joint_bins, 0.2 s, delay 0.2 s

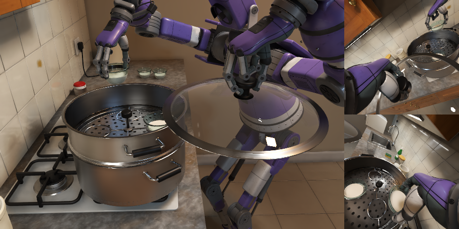R joints 134 8 -71 67 -100 85 -149, 577 74 336, 0 0 -100, 87 50 0, 73, tips 15 6 124, 24 95 125, 6 92 125, -10 43 55. L joints 147 75 -67 78 94 -107 -7, 421 462 389, 0 0 -100, -97 26 0, 25, tips 15 -25 124, 24 -67 125, 6 -62 126, -10 -43 56. Torso joints 434. Base. Camera 797 906 621, -38 -80 -46, -90 44 -3

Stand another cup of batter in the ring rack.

128 129 128 129 128 128 128 154 128 128 128 128 128 128 128 128 128 128 128 128 128 128 128 129 128 128 129 26 128 128 128 128 128 128 128 128 128 128 128 128 128 138 154 121
